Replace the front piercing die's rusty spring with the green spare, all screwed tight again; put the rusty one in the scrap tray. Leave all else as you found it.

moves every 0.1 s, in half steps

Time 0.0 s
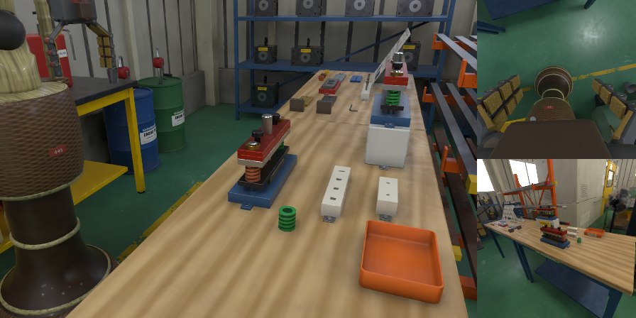C524 R408541493500600500446501416132e339416548

R498498500
B501500500
B504499500
R498496500 B507497500
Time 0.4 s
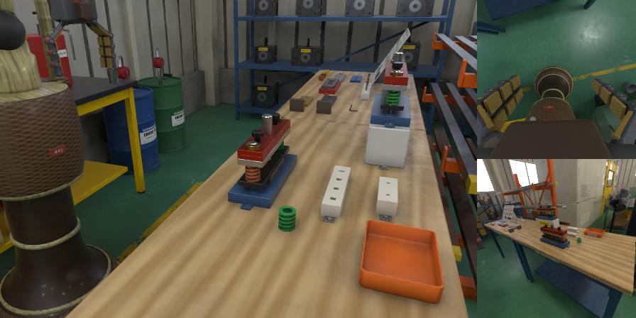C524 R408541492500600500446500416132e339417548

B511495500
B515494500
B519493500
B522492500
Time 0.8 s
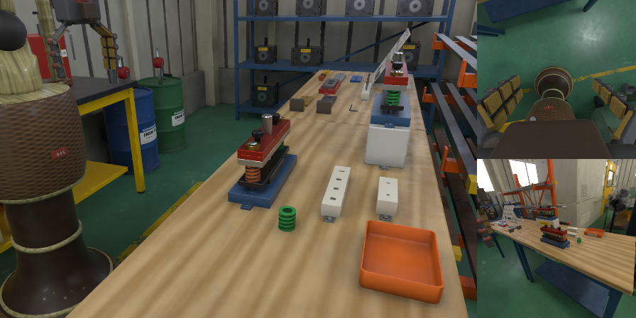C524 R413541486500600500446500416132e343417542

B525490500
B529489500
B532488499
B534487499
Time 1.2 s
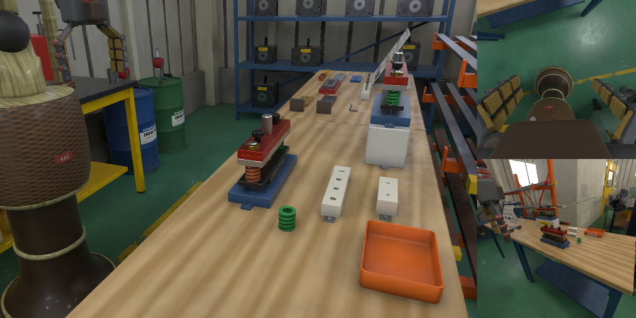C524 R421541475500600500446500416132e351417532

B537486500
B539485500
B541485500
B543484500
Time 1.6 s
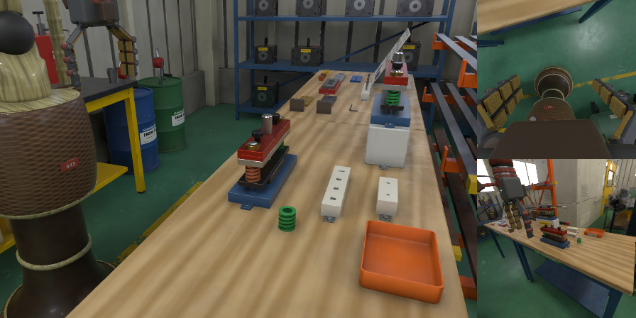C524 R431541461500600500446501416132e361417519

B544483500
B545483499
B546483499
B546482500
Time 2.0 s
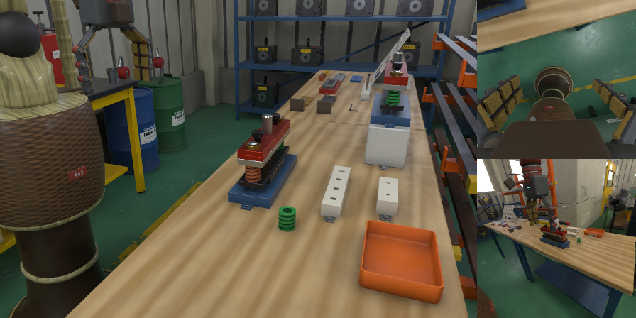C524 R442541447500600500446501416132e373416502

B546482500
B546483500
B546483500
B545483499
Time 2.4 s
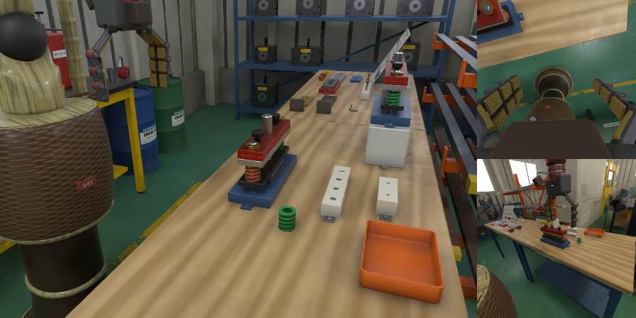C524 R456541428500600501446501416132e386416486

B544483499
B542484500
B540485500
B538486500
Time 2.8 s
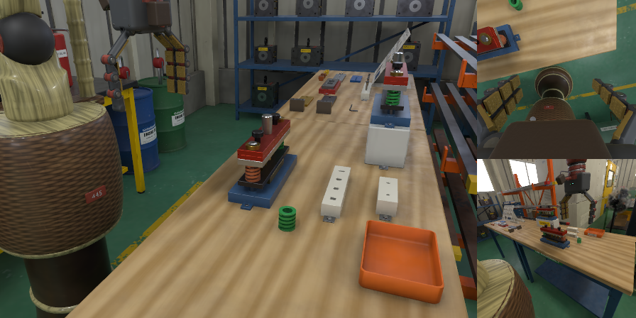C524 R467541413500600501446501416132e397416471

B536486500
B533487500
B530488500
B527490500
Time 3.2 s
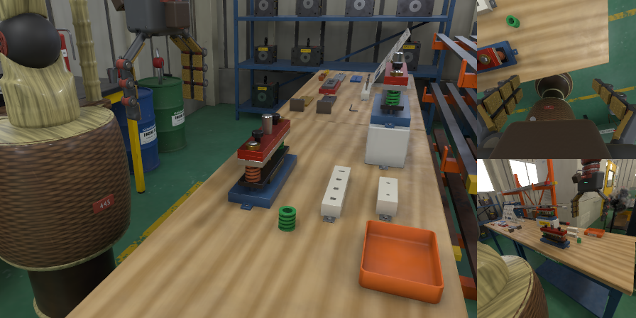C524 R475541402500600501446501416132e406416458

B524491499
B521492499
B518493500
B514495500
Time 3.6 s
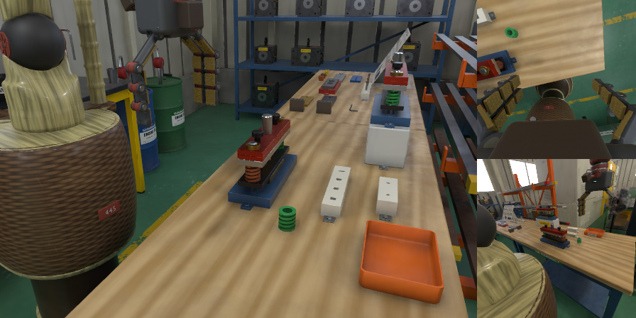C524 R481541394500600501446501416132e412416450

B510497500
B506498500
hold
hold
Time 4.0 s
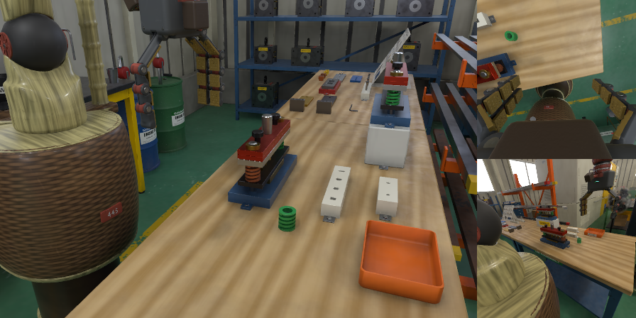C524 R482541392500600501446501416132e414416448

R500498504500500500460
R509500517500498500460
R517504536500494500460
R529508563500494500500
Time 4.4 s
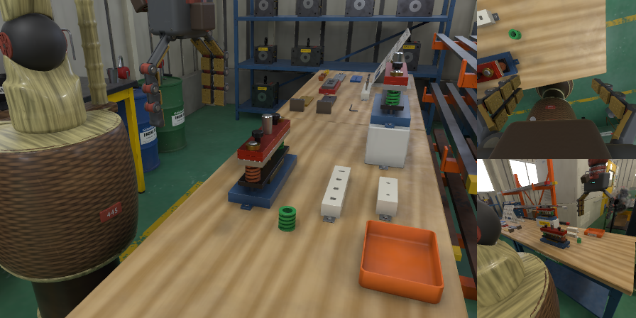C524 R485542397500600500448500415128e414416449

R539510586500494500460
R546510596500494498460
R547510599500494498460
R545512598502494498460
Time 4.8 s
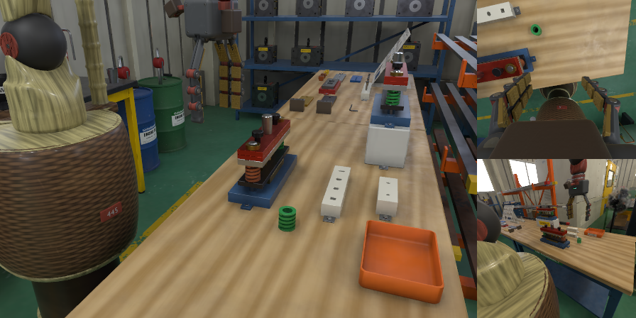C524 R495545417499600499451499413095e416417454

R545512598502492498460
R547512599502494498460
R547510599502494498500
R545512598502494498500
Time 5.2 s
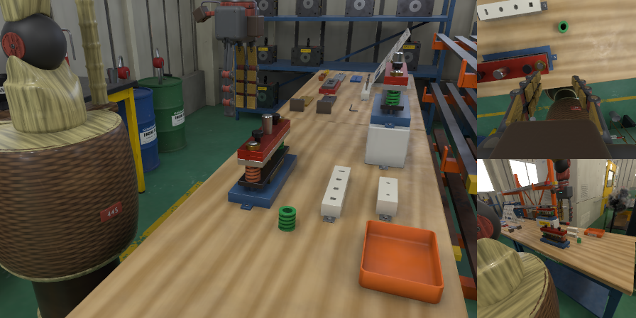C524 R505548438499600499456499410058e422418458

R545512598502494498500
R545512598502494498500
R547512599504494498500
R546512596504494498500
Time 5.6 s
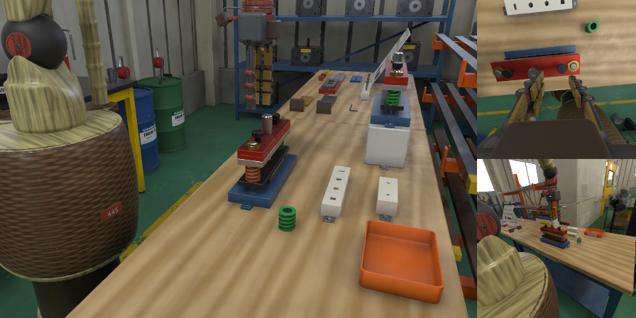C524 R515552459499600499460499409050e430420463

R542510590502494498500
R534506573502492498500
R521504552502494498500
R510500525502496498500
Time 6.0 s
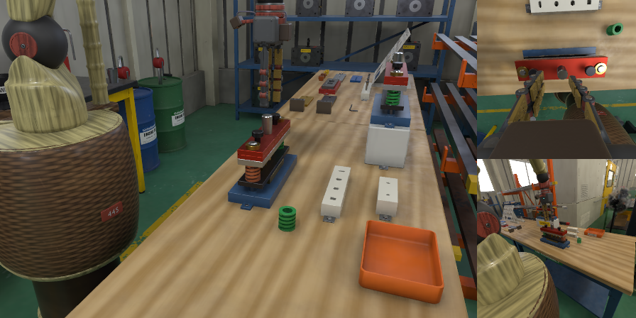C524 R522554474499600499464499407050e437423468

hold
hold
hold
hold
hold
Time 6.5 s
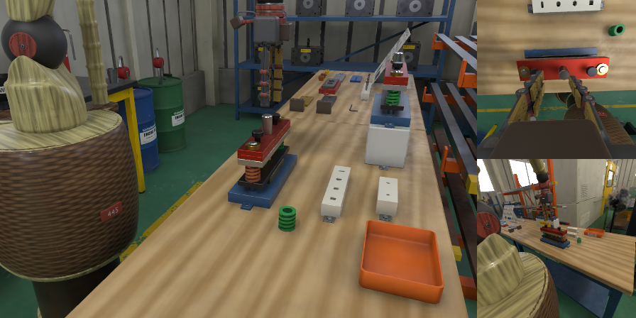C524 R522554474500600500464500407050e437423469

R496496500
R496494500
hold
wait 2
R493506489
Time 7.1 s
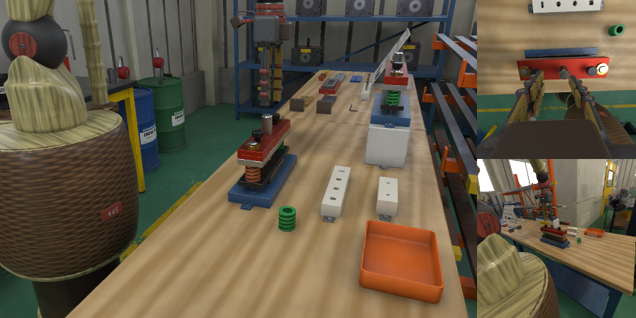C524 R522553474500600500464500407050e437423469

R490518481
R490532477
R492538479
R493542487500502500500
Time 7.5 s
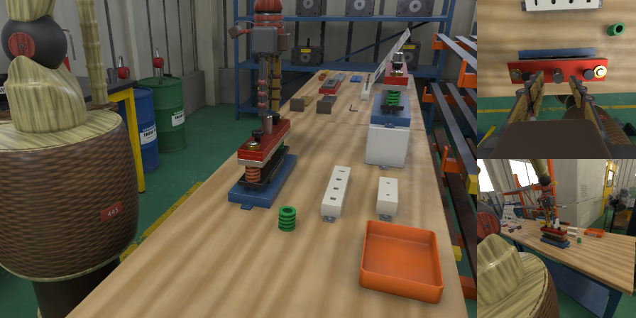C524 R521560470500600500464500407050e439425467

R496542498
R496538502
R496530500
R496516498
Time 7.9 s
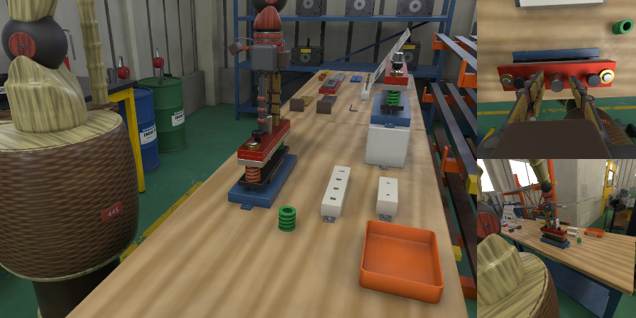C524 R521568469500600500463500407050e444428467

hold
hold
R498496500500500498460
hold
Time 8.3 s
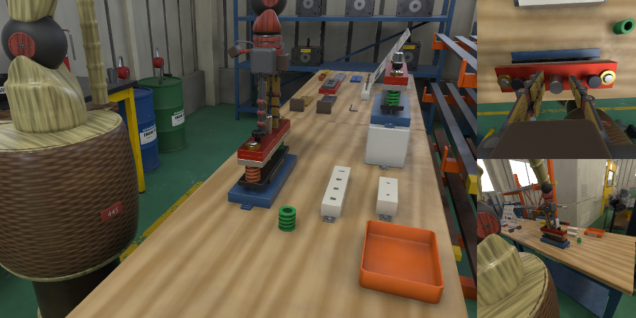C524 R520569469500600500463500407050e444428467

hold
hold
R496496500
hold
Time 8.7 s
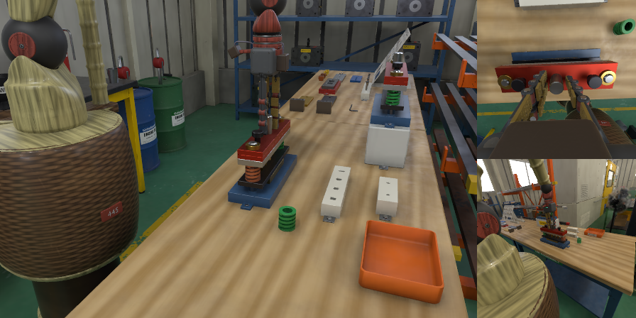C524 R521569469500600500463500407033e444428467

hold
hold
hold
hold
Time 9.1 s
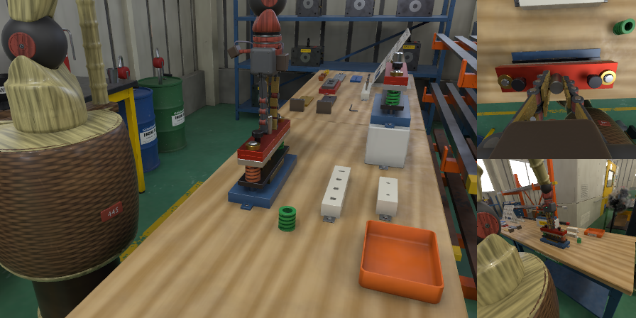C524 R520569469500600500463500407024e444428467

hold
hold
hold
hold
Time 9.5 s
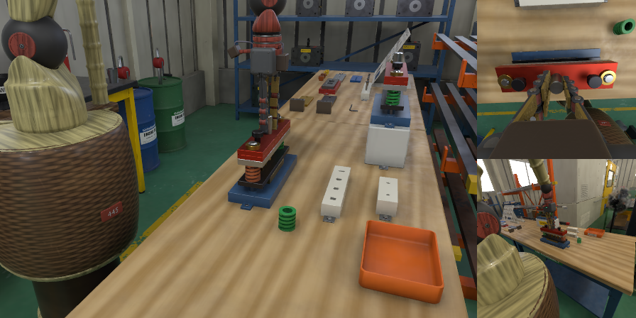C524 R520569469500600500463500407024e444428467

R500484500
R502470500
R502454500500500500500
R502438500
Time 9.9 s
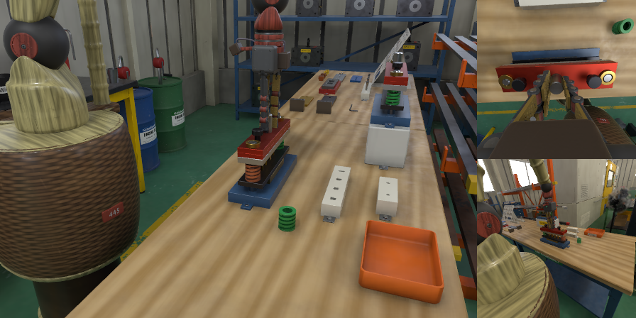C524 R521568469499600500463500407023e443427467

R502432500
R500416498
R500420498
R502432500
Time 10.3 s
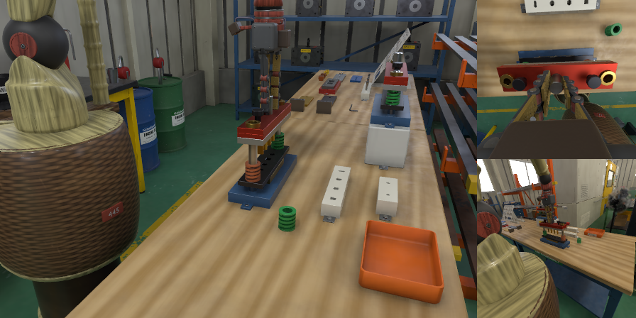C524 R521556469500600500463500407023e437423467

R500458500
hold
hold
hold
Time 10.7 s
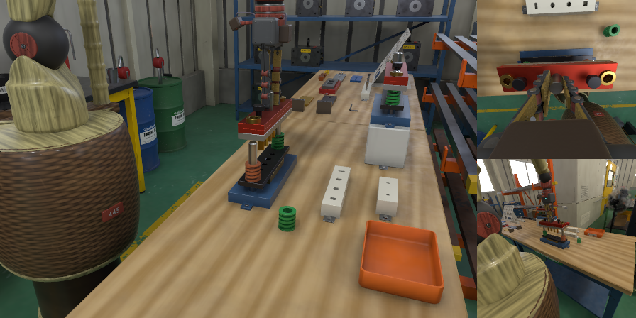C524 R521554469500600500464500407023e435423467

hold
hold
R496478500
R496478498
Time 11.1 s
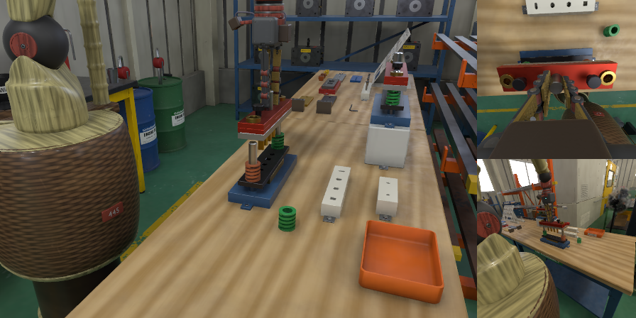C524 R521554469500600500464500407023e435422467

hold
hold
hold
R508480497
R523480492
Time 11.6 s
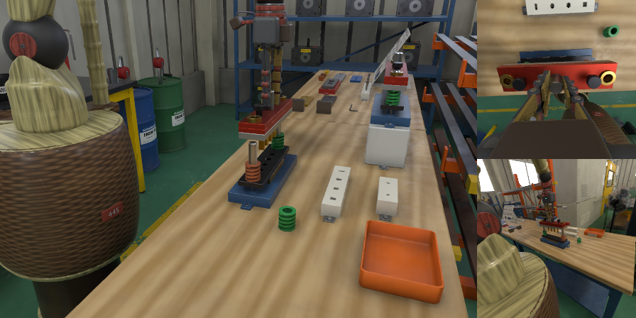C524 R522554469500600500464500407023e436423467

R543482486
R556484481502500498500
R560484479
R556482479
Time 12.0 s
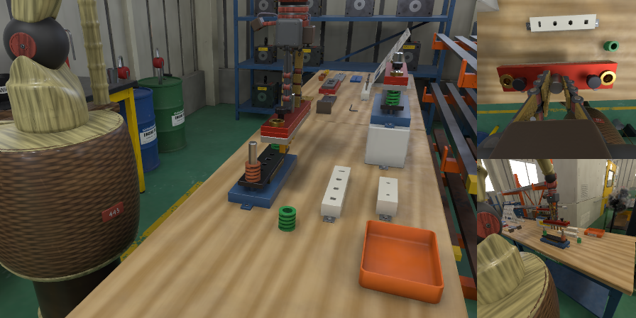C524 R535555465499600501464501407023e445427465

R548486482
R542494484
R529510489
R517526493502502498500
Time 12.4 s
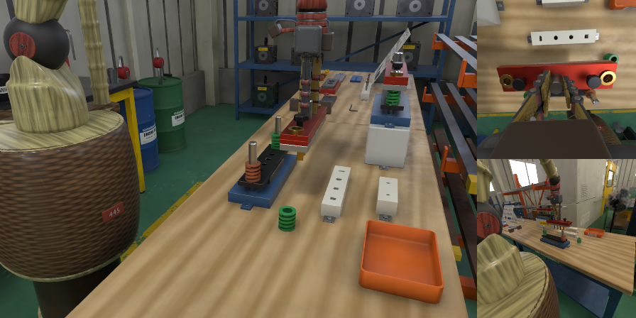C524 R543559462500600501464501407023e453432464

R502540498
R496546500
R494544501
R496536502
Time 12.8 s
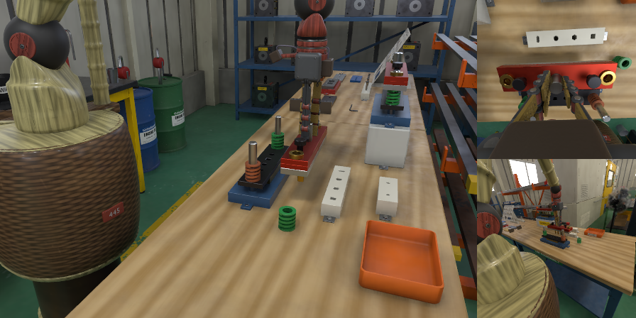C524 R544573462500600502463502407023e459437464

R496522502
R494508499
R496498500
R496512500500500500527
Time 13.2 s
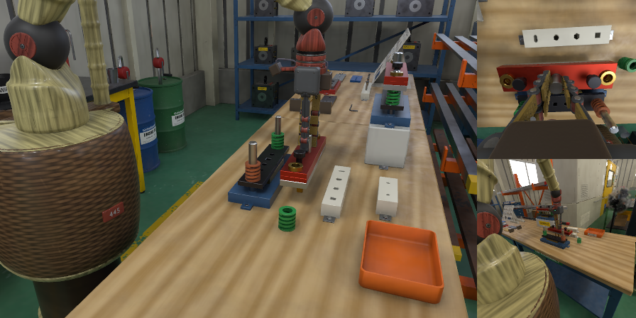C524 R544579462500600502463502407023e462440463

R496508500
hold
hold
hold
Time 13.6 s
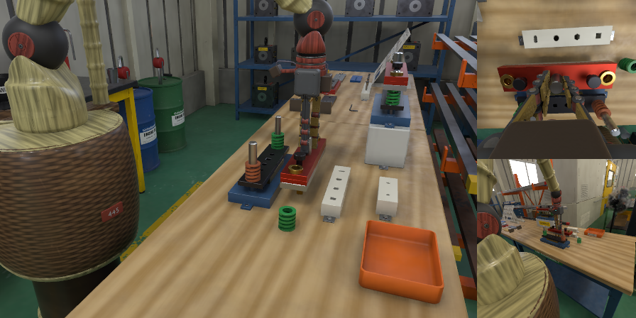C524 R544579462501600502463502407028e464441463

hold
hold
hold
hold
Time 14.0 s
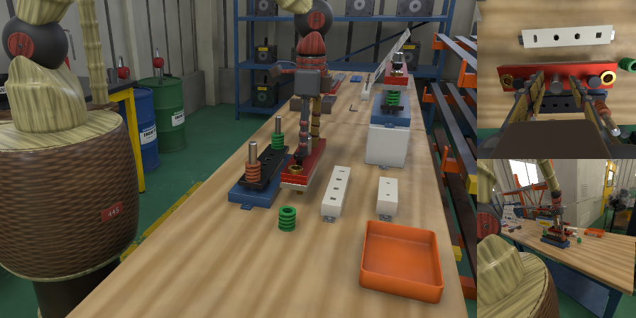C524 R544580462500600502463502407050e464442463

hold
hold
hold
R496476500
R496452498
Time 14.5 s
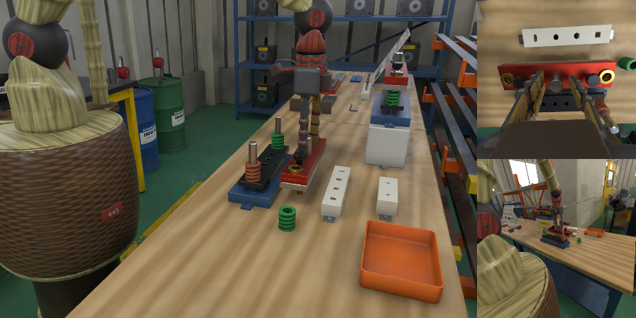C524 R544577462500600502463502407050e463441463

R492432495
R481428490
R461444482
R442468471
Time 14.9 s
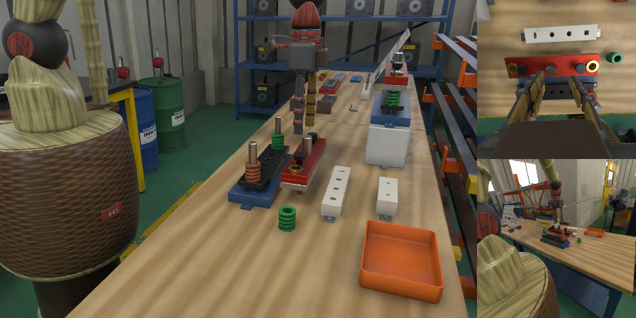C524 R539565460501600502463502407050e455434463

R425484461
R418486456498498502500
R414486456
R415490458
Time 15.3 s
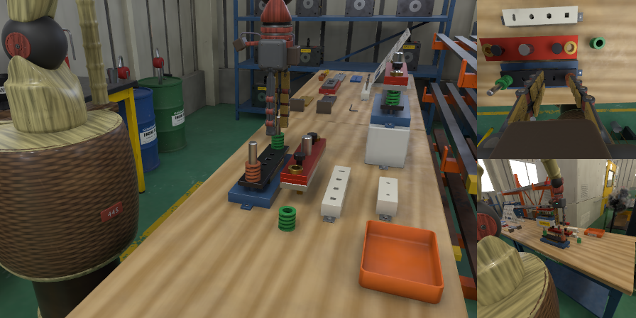C524 R522563450501600501464501407050e443427460

R425498461
R439510468498500502500
R462536480
R481562492
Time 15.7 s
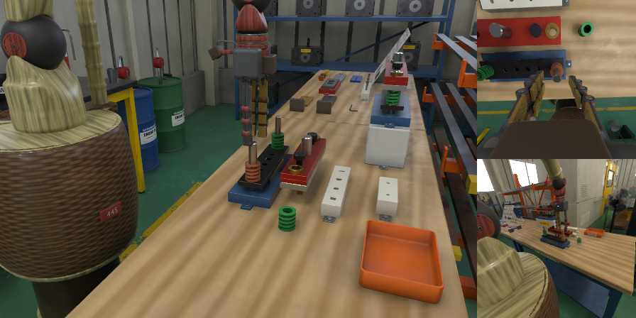C524 R511568445500600500464500407050e437425458

R494578497
R496580500
R496566500
R494548499500500498500
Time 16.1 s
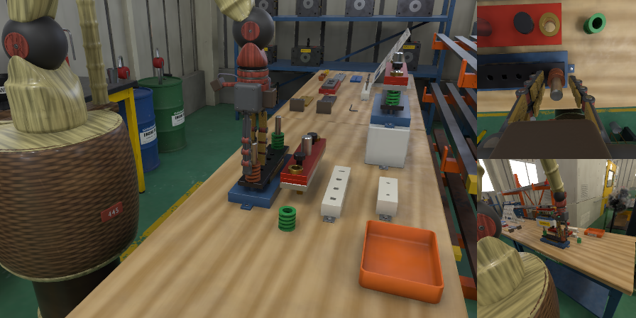C524 R511585445499600500464500407050e447432456

R496524500
hold
hold
R496496500500500500472
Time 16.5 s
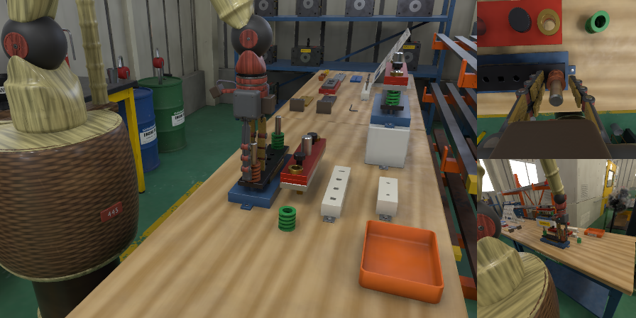C524 R511587445500600500464500407050e449434456

R498498500
R498498500
hold
hold
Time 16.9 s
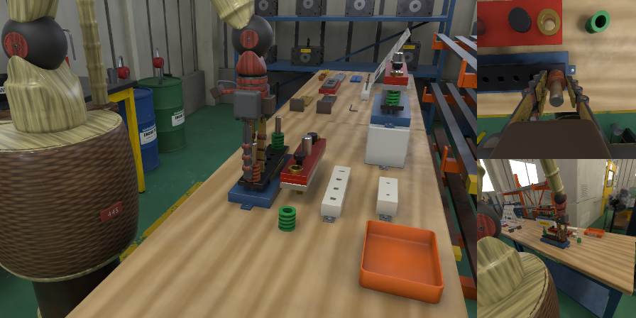C524 R511587445500600500464500407037e449434456

hold
hold
hold
hold
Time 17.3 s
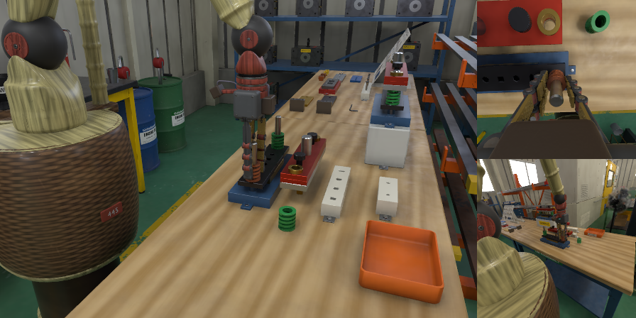C524 R511587445500600500464500407034e449434456

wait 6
R498498500
hold
hold
R498478500
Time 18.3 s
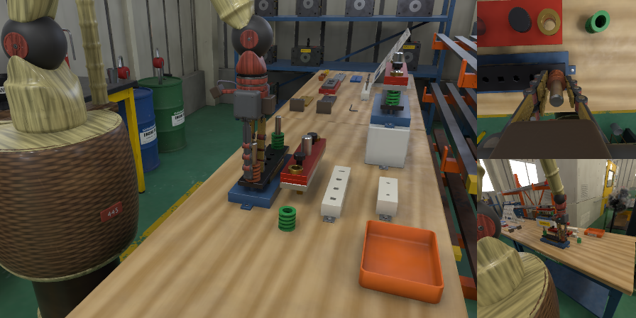C524 R511587445500600500464500407033e449434456

R498454498
R498426498
R496410500
R498404500
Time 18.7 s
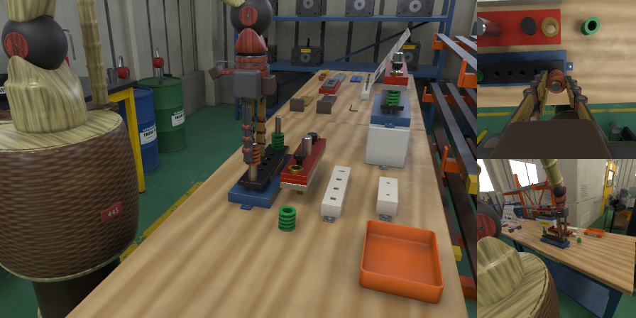C524 R511574445500600500464500407033e440428457

R502414496
R516438481
R531464467
R542490454
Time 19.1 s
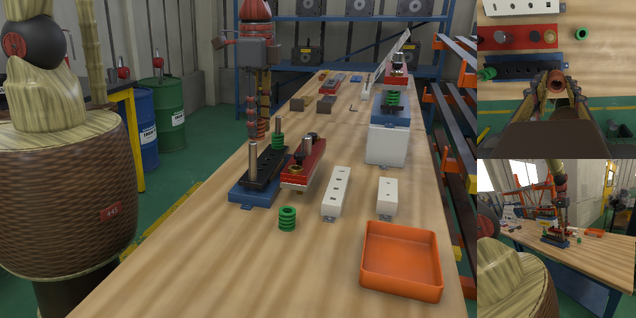C524 R514561441500600500464500407033e436424457

R551504444
R558516435
R565524427
R569532424
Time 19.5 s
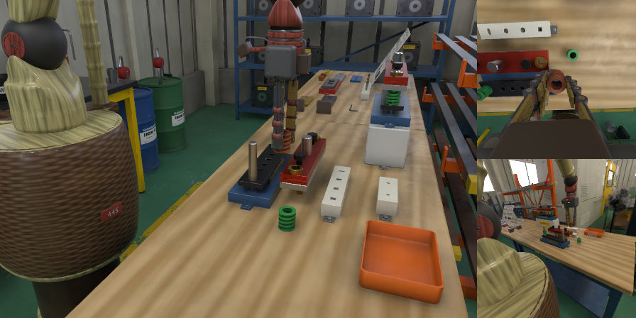C524 R527565428499600501464501407033e448431450

R571534424
R571534424
R569534424
R569534424
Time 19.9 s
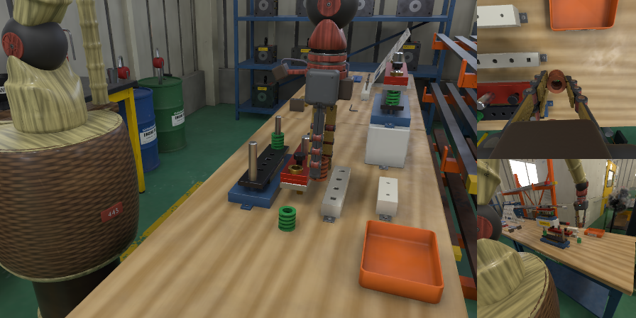C524 R543573412499600501464501407033e462443440

R571534424
R571534424
R571534424
R569532426
